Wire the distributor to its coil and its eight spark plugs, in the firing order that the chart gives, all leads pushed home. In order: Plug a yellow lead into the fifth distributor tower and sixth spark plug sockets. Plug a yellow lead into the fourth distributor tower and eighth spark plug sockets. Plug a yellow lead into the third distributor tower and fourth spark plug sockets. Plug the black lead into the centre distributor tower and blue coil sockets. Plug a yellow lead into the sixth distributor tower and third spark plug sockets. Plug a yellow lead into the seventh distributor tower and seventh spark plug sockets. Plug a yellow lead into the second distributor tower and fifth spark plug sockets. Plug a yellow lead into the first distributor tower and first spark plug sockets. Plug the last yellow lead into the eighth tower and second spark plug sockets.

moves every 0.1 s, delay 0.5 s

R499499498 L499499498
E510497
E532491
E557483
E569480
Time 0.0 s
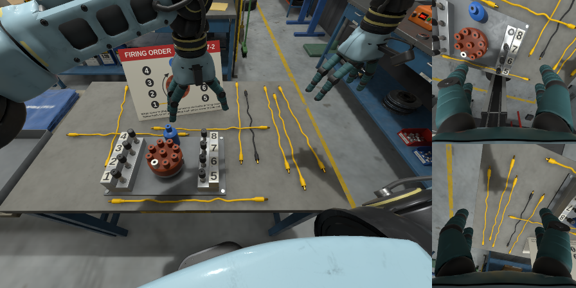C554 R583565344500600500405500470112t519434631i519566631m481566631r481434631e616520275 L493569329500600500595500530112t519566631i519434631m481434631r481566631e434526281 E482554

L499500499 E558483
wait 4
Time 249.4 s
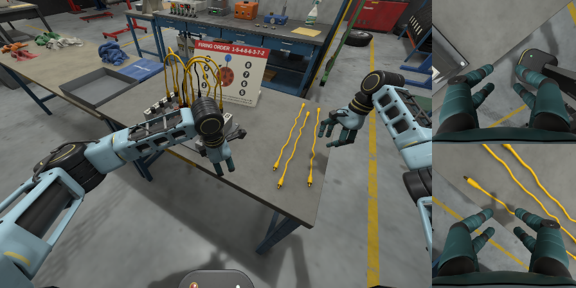C549 R611614355483598496481500598034t519475631i519525631m481525631r481475631e609569281 L509613326518598507533500406034t518525631i519475631m481475631r481525631e428574297 E500549

B492449529
B491445532
B491441534
B491438536
B491437536
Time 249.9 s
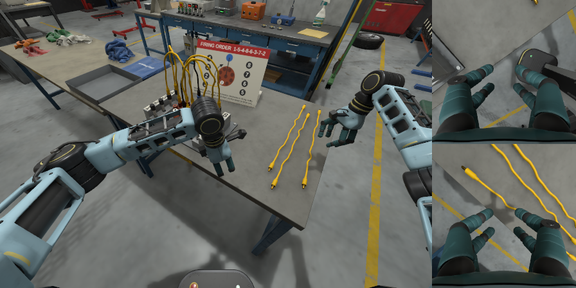C549 R611613355483598496481500598034t519475631i519525631m481525631r481475631e609569282 L509613326519598507533500406034t518525631i519475631m481475631r481525631e429574297 E500549

B490437536
B490438535
B491440534
B492443533
B492448530
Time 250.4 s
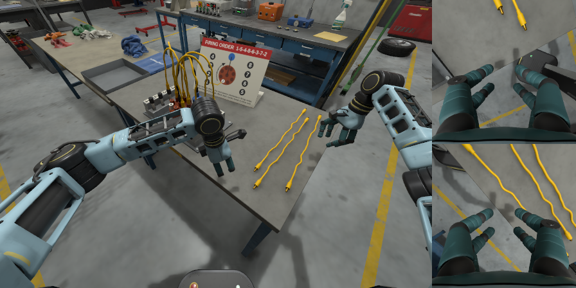C549 R611613355483598496481500598034t519475631i519525631m481525631r481475631e611569283 L509613327519598507533500406034t518525631i519475631m481475631r481525631e431574295 E500549

R498499499 B492453527
B493459523
B495466519
B496474515
B497482511
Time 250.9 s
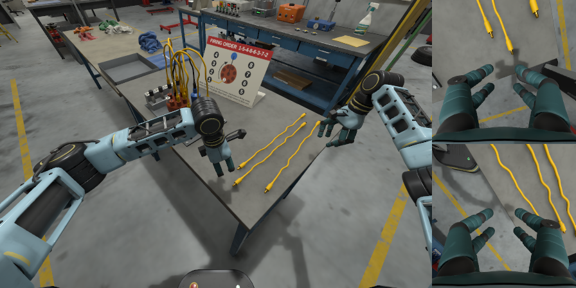C549 R610613355483598496481500598034t519475631i519525631m481525631r481475631e610569283 L509613327518598507533500406034t518525631i519475631m481475631r481525631e430574296 E500549

B498491506
B499495503
B499491507
B499481516
B499471525
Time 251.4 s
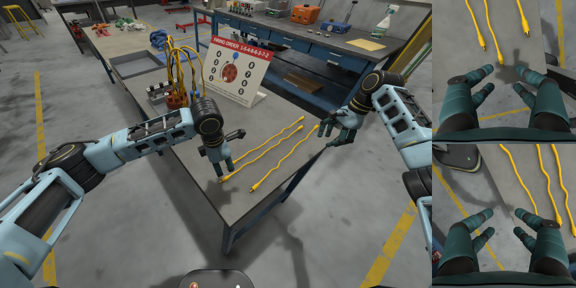C549 R610614355483598496481500598034t519475631i519525631m481525631r481475631e608569282 L508613327518598507533500406034t518525631i519475631m481475631r481525631e428574296 E500549

B499462531
B498454537
B498447543
B499443547
B499442548
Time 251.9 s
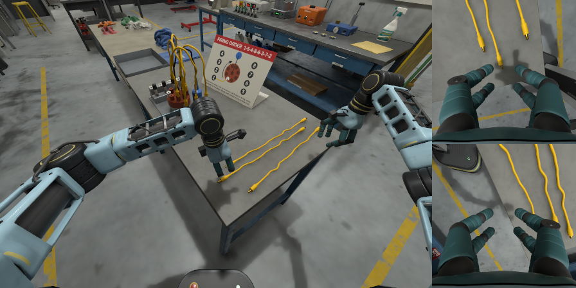C549 R611613355483598496481500598034t519475631i519525631m481525631r481475631e611569282 L510613327519598507533500406034t518525631i519475631m481475631r481525631e431574296 E500549

B499441548
B499442547
B499446545
B499451541
B499458535
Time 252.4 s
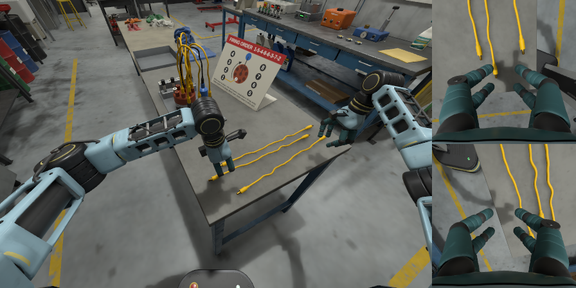C549 R611613355483598496481500598034t519475631i519525631m481525631r481475631e611569283 L509613327519598507533500406034t518525631i519475631m481475631r481525631e430574296 E500549

B499466528
B499476520
B499486512
hold
hold
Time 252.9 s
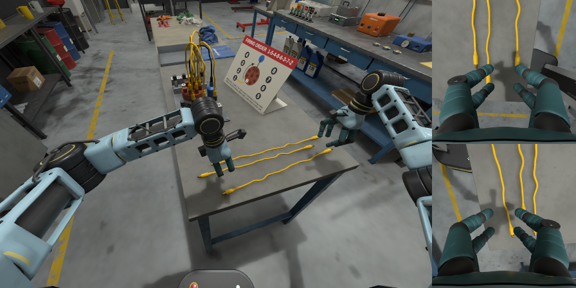C549 R610614355482598496481500598034t519475631i519525631m481525631r481475631e607569282 L509613327518598507533500406034t518525631i519475631m481475631r481525631e427574297 E500549

hold
hold
hold
hold
hold
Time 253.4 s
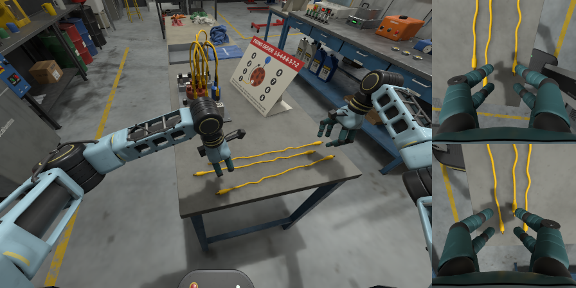C549 R610614355483598496481500598034t519475631i519525631m481525631r481475631e607569281 L508613327518598507533500406034t518525631i519475631m481475631r481525631e427574297 E500549

hold
R508501496501498496500 L505502493499501504500
R519506494502495492500 L513506487497502508500
R528517493503492489500 L520517481496502512500
R529528494503491488500 L521527479495502513500
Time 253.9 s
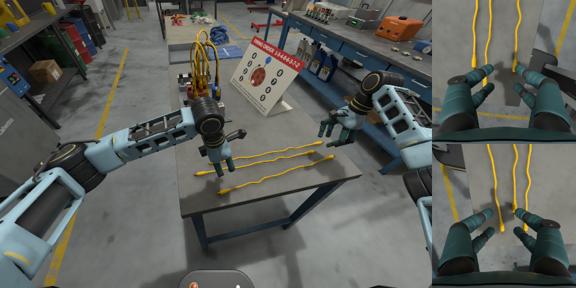C549 R610614355483598496481500598034t519475631i519525631m481525631r481475631e608569281 L509613326518598507533500406034t518525631i519475631m481475631r481525631e428574297 E500549

R522534496503493490500 L516534483496501511500
R512532498502495493500 L508533490498501507500
R504521499 L502522496
R500509499501499498500
L499502498
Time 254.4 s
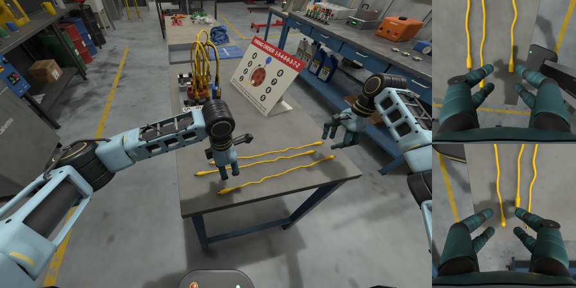C549 R615615354488599497478500598034t519475631i519525631m481525631r481475631e611570279 L512615324513599504532500405034t518525631i519475631m481475631r481525631e435574298 E500549

hold
hold
R495514500500499499500t500505500i500494500m500494500r500505500 L500514501500499501500t500494500i500505500m500505500r500495500
R491527501 L500529502
R490534501t500505500r500505500 L500536502i500505500m500505500r500495500
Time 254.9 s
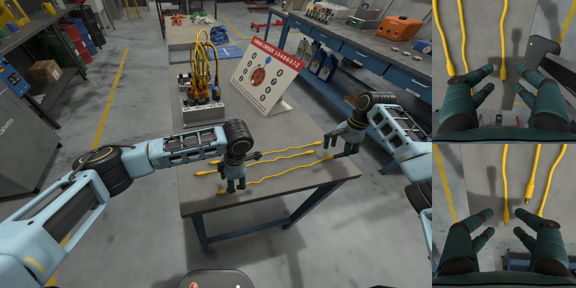C549 R623628353500600500469500595034t519475631i519525631m481525631r481475631e610573277 L517628319500600500531500405034t518525631i519475631m481475631r481525631e443577297 E500549

R494531500501499500500t500504499i500494499m500494499r500505499 L499532500t500496499i500505499m500505499r500495499
R497523499t500501500i500499500m500499500r500502500 L499523499500500500500t500499500i500502500m500502500r500498500
R499517498 L499517498
R499510498i500501500 L499510498t500501500
R499505499 L499506499
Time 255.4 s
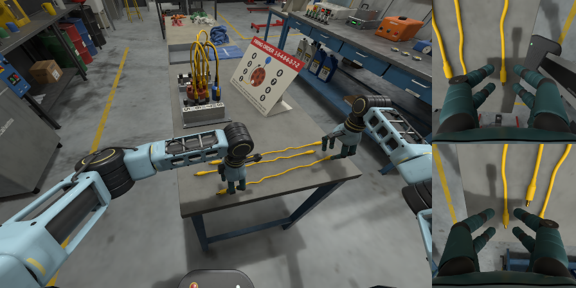C549 R621632354501600500469500595027t519479631i519522631m481522631r481478631e609575278 L517632320499600500531500405027t518521631i519478631m481478631r481522631e444579297 E500549

R499503499
hold
Li500499500
Rt500504500i500495500m500495500r500505500 Lt500496500i500504500m500505500r500495500
hold
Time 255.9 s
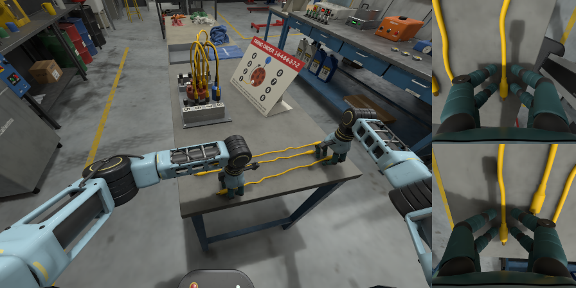C549 R620643354501600501468500595021t519481631i519519631m481518631r481481631e607578278 L517643320499600499531500405021t518518631i519481631m481481631r481519631e445583295 E500549

Rt500505500m500495500
Rt500505500i500495500m500495500r500505500 Lt500496500i500504500m500505500r500495500
Rt500504500r500501500 Lt500496500i500504500
Rt500507497i500487495m500486494r500514494 Li500504500m500501500r500501500
Rt500515492i500476487m500474486r500527486 Lt500497499i500506498m500508497r500492497
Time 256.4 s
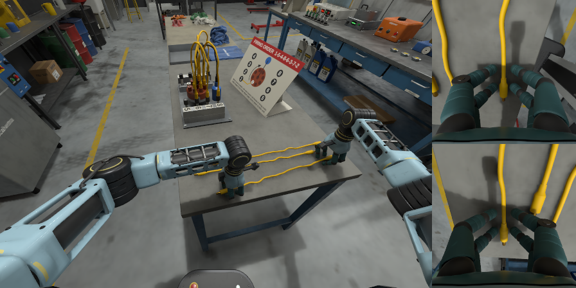C549 R621643355500600501468500595019t518482631i519518631m481517631r481483631e607578280 L518643320499600500531500405019t518517631i519482631m481482631r481517631e446583296 E500549

Rt500520489i500470481m500466479r500535480 Lt500489495i500519491m500522490r500479490
Rt500517492i500475486m500471484r500530484 Lt500482489i500528482m500532481r500468481
Rt500520490i500471482m500467480r500533480 Lt500483491i500525485m500530483r500470483
R499500499r500534480 L499500499i500525485
R499496499 L499496499t500480490i500528482m500533480r500467480e498496502
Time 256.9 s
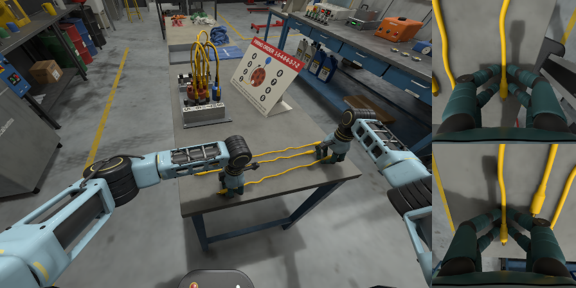C549 R621643355501600501468499595004t518489630i519510630m481513631r481486631e607578279 L518643320499600500531500405008t518512631i519487631m481485631r481515631e446583296 E500549

R499489499r500533480 L499489499t500479489i500529481m500534479r500466479e496493503
R499480498 L499480499
R499478498t500519490i500472483r500532481 L498479498
R499484498m500468481 L498486498t500480489
Ri500473483 L499494499
hold
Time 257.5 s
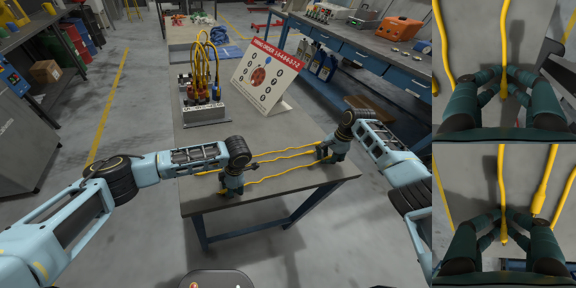C549 R620642354501600501468500595003t518489630i519509629m481512630r481487631e607578279 L517642320499600499531500405004t518510629i519491629m481488630r481513630e446583295 E500549

Rt500518491i500473484r500531482
Rm500469482
hold
hold
R499499498
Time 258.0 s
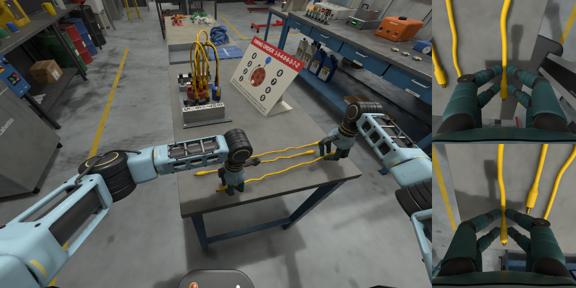C549 R620636354501600501468499595003t518489630i519509629m481512631r481487631e609576278 L517636320499600499532500405003t518510629i519491629m481488630r481512630e445580297 E500549

hold
Ri500474484
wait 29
R498486499500500499500 L501488500500501499500
R496471500500499499500 L504476501501502498500
R493456503500497499500 L513468505501504496500
R491448507501494498500 L520468509502506495500
R493445510501490497500 L522473510502510493500
R497445511501487496500 L518477508502514492500
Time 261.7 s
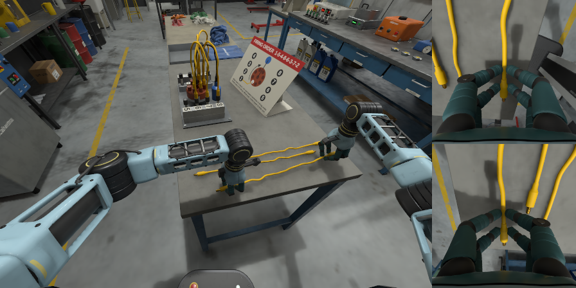C549 R620636354501600501468500595003t518489630i519509629m481512631r481487631e609576277 L517636320499600499531500405003t518510629i519491629m481488630r481512630e445580296 E500549

R501448511502485495500 L509481505502517491500
R501452511503483494500 L502482505502518490500
R491457511503483494500e495480510 L500485508501517489500
R479463511504484494500 L500490511500516489500
R473472503505487493500 L492500503500514490500
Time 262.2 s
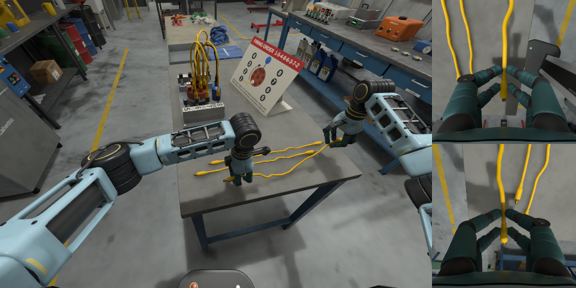C549 R618619357503600502462499592003t518489630i519509629m481512631r481487631e610571279 L524625323504600501524500403003t518510629i519491629m481488630r481512630e448576298 E500549

R475480494506489492500 L483509492500512492500e473509495
R481483487506491493500 L478511484500510494500e469510494
R486482486506493494500 L480508483500508496500
R492487490503495497500 L487504488i500529482
L494501494499503499500
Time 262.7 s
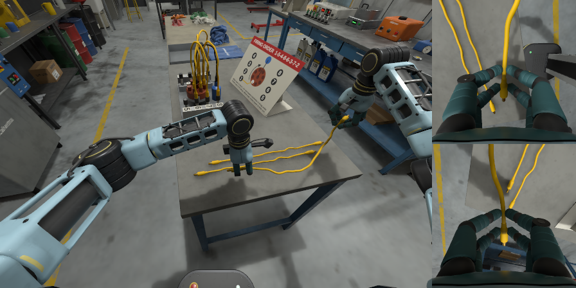C549 R615597363511599509439500579003t519489630i519509629m481512631r481487631e608562283 L527618327521598499496500400003t518510629i519491629m481488630r481512630e445574299 E500549

R499499499500499500500
hold
Lm500533480
hold
hold
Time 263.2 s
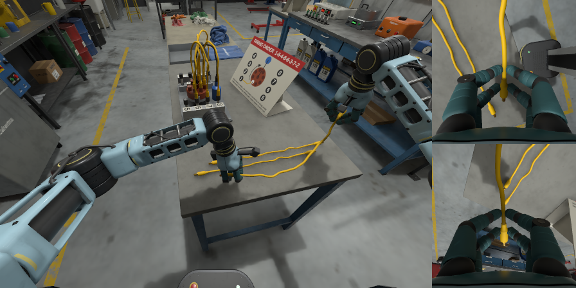C549 R609590359519596518430500571003t519489630i519509629m481512631r481487631e613563279 L520621322528596496484501401003t518510629i519491629m481488630r481512630e434578297 E500549

R499498498 L498499499r500467480
R499498499 L498499499i500528482
hold
hold
hold
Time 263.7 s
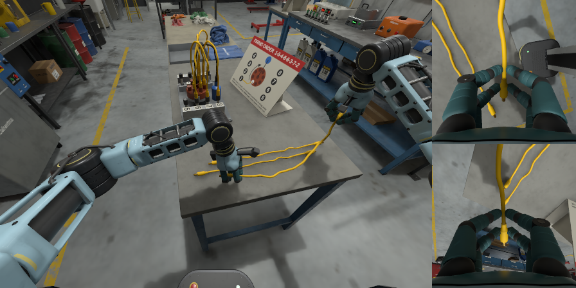C549 R609590359519596518429500571003t519489630i519509629m481512631r481487631e613563278 L520621322528596495483500402003t518510629i519491629m481487630r481512630e433578296 E500549

hold
Lt500481490 B500501499
B500504498
B501508496
B502512493
L497500499 B502516489
B503521487
B503526485
B504530482
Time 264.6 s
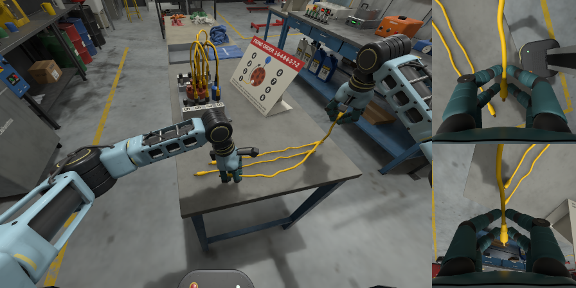C549 R609590359519597518429500571003t519489630i519509629m481512631r481487631e613563278 L519621322528596495483500402003t518510629i519491629m481488630r481512630e433578296 E500549

B504534479
B505537477
B506541475
B507545473
R498499499 B507549470
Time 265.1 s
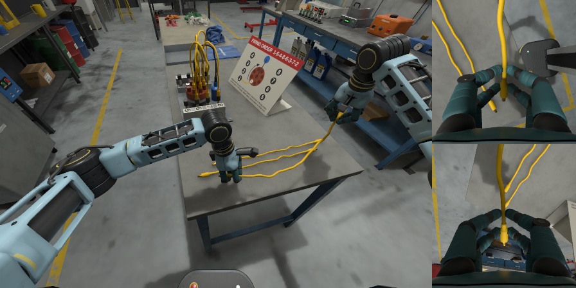C549 R608590359519597518429500571003t519489630i519509629m481512631r481487631e611563278 L519621322528596495483500402003t518510629i519491629m481488630r481512630e431578297 E500549

B507552468
B508555466
B509558465
B509561463
B509564461
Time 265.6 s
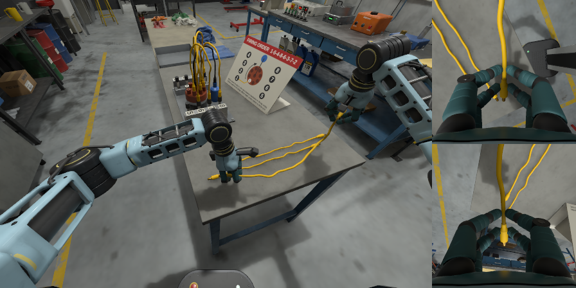C549 R608590359519597518429500571003t519489630i519509629m481512631r481487631e612563279 L519621322528596495483500402003t518510629i519491629m481488630r481512630e432578297 E500549

B510566460
B511568459
B511570457
B511571456
B512573455
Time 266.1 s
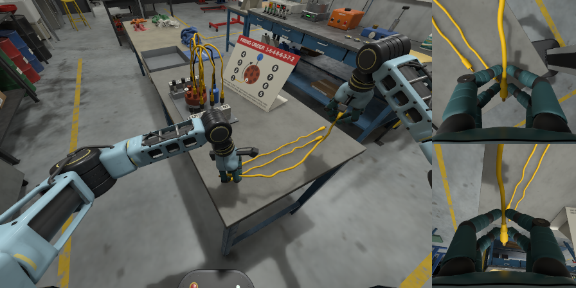C549 R608590359519597518429500571003t519489630i519509629m481512631r481487631e613563279 L519621322528596495483500402003t518510629i519491629m481488630r481512630e433578297 E500549

B512574455
B512575454
B512576454
B512576453
B512576453
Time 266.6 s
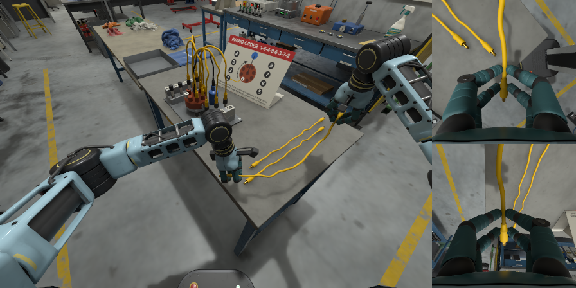C549 R608590359519597518429500571003t518489630i519509629m481512631r481487631e610563277 L519621322528596495483500402003t518510629i519491629m481488630r481512630e430578298 E500549

B512576453
B512576454
B512575454
B512574455
B511573455
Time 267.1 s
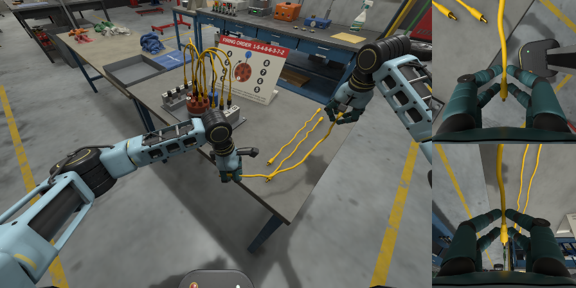C549 R609590359519597518429500571003t518489630i519509629m481512631r481487631e613563279 L519621322528596495483500402003t518510629i519491629m481488630r481512630e433578297 E500549

B511572456
B511570457
B511568458
B510566460
B509564461
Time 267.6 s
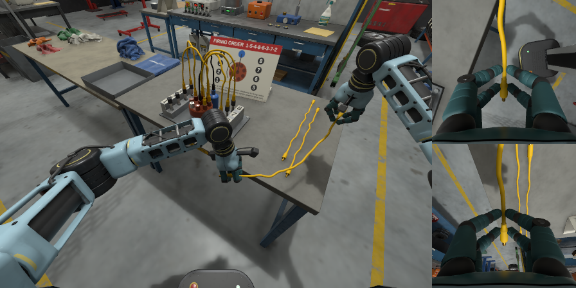C549 R609590359519597518429500571003t518489630i519509629m481512631r481487631e613563279 L519621322528596495483500402003t518510629i519491629m481488630r481513630e433578297 E500549

B509562463
B509559464
B508556466
B507552468
B507549470
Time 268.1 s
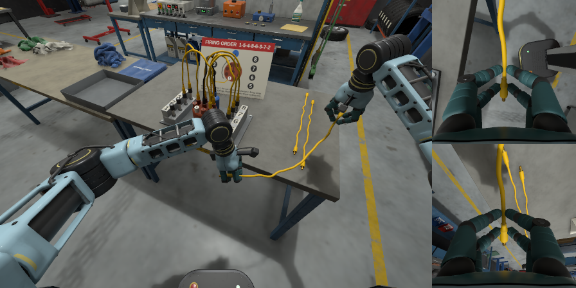C549 R609590359519597518429500571003t518489630i519509629m481512631r481487631e613563279 L520621322528596495483500402003t518510629i519491629m481488630r481513630e433578297 E500549

B507546472
B506542474
B505538477
B505534479
B504530482
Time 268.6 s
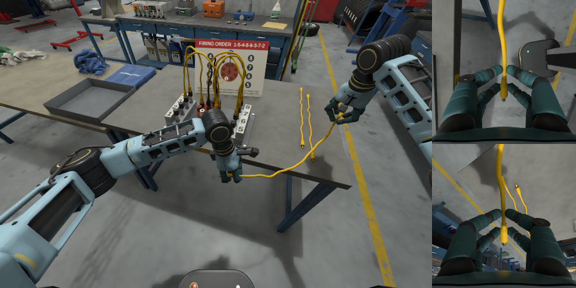C549 R609590359519597518429501571003t518489630i519509629m481512631r481487631e614563278 L520621322528596495483500402003t518510629i519491629m481488630r481513630e434578296 E500549

B503526484
B503522487
B503518489
B502513492
B501508495
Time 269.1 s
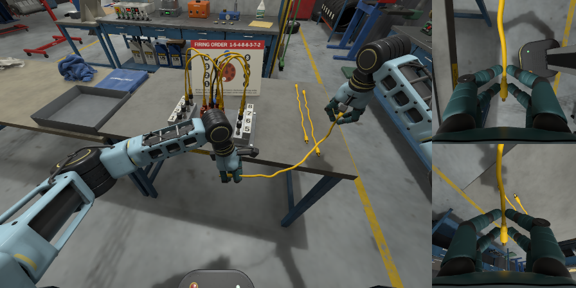C549 R609590359519596518429500571003t518489630i519509629m481512631r481487631e612563278 L520621322528596495483500402003t518510629i519491629m481488630r481513630e433578297 E500549

B500504497
hold
hold
hold
hold
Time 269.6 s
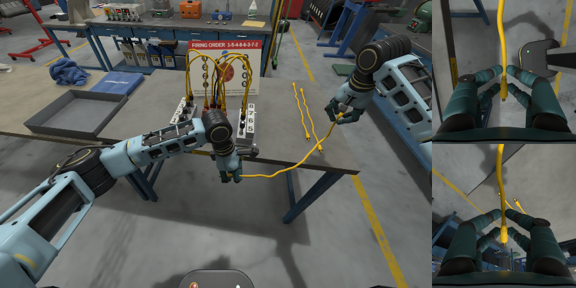C549 R609590359519596518429501571003t518489630i519509629m481512631r481487631e614563278 L520621321528596495483500402003t518510629i519491629m481488630r481513630e434578296 E500549

Lr500467480
hold
hold
hold
hold
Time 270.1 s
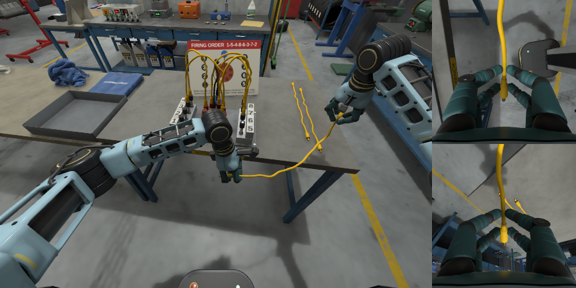C549 R609590359519597518429500571003t518489630i519509629m481512631r481487631e613563279 L519621322528596495483500402003t518510629i519491629m481488630r481513630e433578296 E500549

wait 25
R494500500498504503500 L497498504500498497500
R488502501495508506500 L494497510500495494500
R482505503493512509500 L489495517499493491500
R478507505492514510500 L486494521499492489500
R477509505492515511500 L484494522499492488500
R477509505492516512500 L483494520500491487500
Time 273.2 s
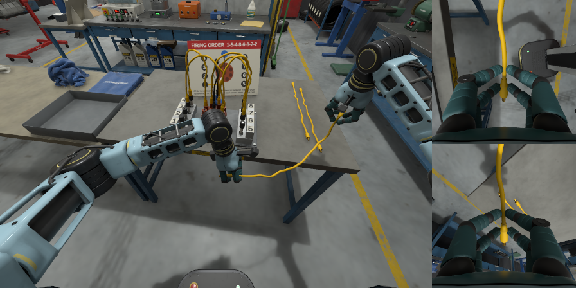C549 R609590359519597518429500571003t518489630i519509629m481512631r481487631e613563278 L519621322528596495483500402003t518510629i519491629m481488630r481513630e433578296 E500549

R478510504492517512500 L483494519500491487500
R478509503493517513500 L483494518500491487500
R478508503494517513500 L483493519500491487500
R477508502495517514500 L484493520501491487500
R476505502496516514500 L486492521501492487500
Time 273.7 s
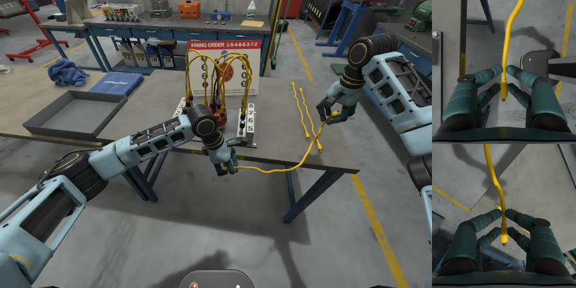C549 R602593361508599506442500582003t518489630i519509629m481512631r481487631e606562285 L516619329540592497492500400003t518510629i519491629m481488630r481513630e427580294 E500549

R475503501496516515500 L488491521502492488500
R474500501497515515500 L490491521502491488500
R472499501497515516500 L492490521502491489500
R471497502498515516500 L494490522502491489500
R469497502498515517500 L495489522503491489500
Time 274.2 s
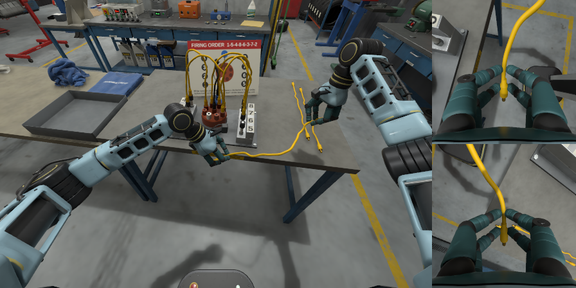C549 R592597363488599495465500594003t518489630i519509629m481512631r481487631e598562291 L509616338558582503506500400003t518510629i519491629m481488630r481512630e418583289 E500549

R468495503499515517500 L497490522503491489500
R467495504500515517500 L498490522503491489500
R466494505501515517500 L500490522503491489500m500532480
R465495507502515518500 L501491522504491489500
R463495509503514518500 L502492521504491489500e505504500
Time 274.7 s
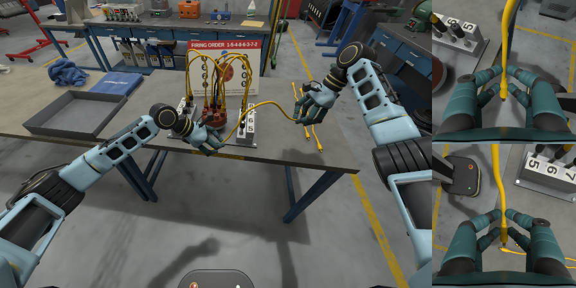C549 R580598365464593496489500599003t518489630i519509629m481512631r481487631e595565292 L506612348570570513519500402003t518510629i519491629m481488630r481512630e415585286 E500549

R462495511504514518500 L502492521505491489500
R463495511504514517500e495520493 L502492520505491489500
R465496512505515517500 L501492520505491490500
R467496511506514517500 L499491521505491490500
R471496509507514517500 L496490522506490490500
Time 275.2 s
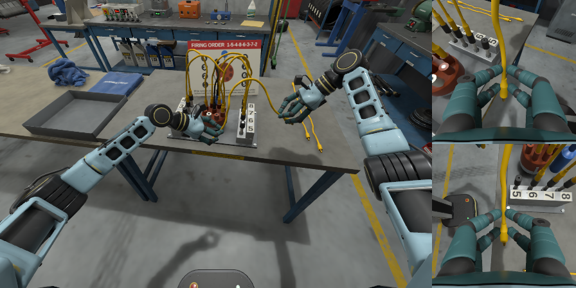C549 R565595368442581507512500599003t518489630i519509629m481512631r481487631e595573290 L505608359578557526532500405003t518510629i519491629m481488630r481513630e416588285 E500549

R475496507507514516500 L492489522506490490500
R479496505508514516500 L487488522506489490500
R484496502509514516500 L483486523506489491500
R489497499510514516500 L479485524506489491500
R493498497510514515500 L476486525506489492500
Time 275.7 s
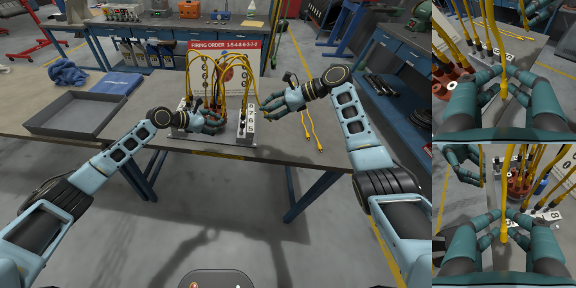C549 R549593374426563526533500594003t518489630i519509629m481512631r481487631e592583287 L506604369582542540544500410003t518510629i519491629m481488630r481513630e418590284 E500549

R495500496510514515500 L474486527507489492500
R496503497511514514500 L474488530507488492500
R495508498512514513500 L477492532507488493500
R492514503511512511500 L484500532506489494500
R489519507509511510500 L491508530506491495500
